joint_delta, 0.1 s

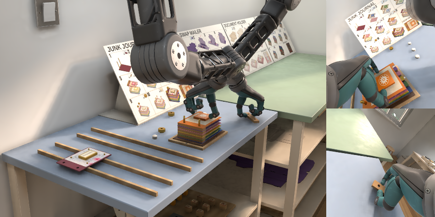R joints 32 50 -107 104 37 -86 -163, 156 -322 4, 1 0 -100, -44 -90 0, 7, tips 18 31 106, 18 62 108, 7 44 70, -10 40 62. L joints -19 8 -71 98 -51 -80 94, 151 -67 69, 1 -7 -100, -96 -27 1, 34, tips 16 -13 111, 16 -79 109, 6 -45 63, -10 -43 56. Torso joints 648. Base. Camera -704 787 496, 74 -60 -32, -63 -78 0

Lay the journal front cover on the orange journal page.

R502508517529526480530493t500504498i501494498m500500497r500500498 L489526501567501475469499t500499498i500499501m500501506r500501505 B500500500
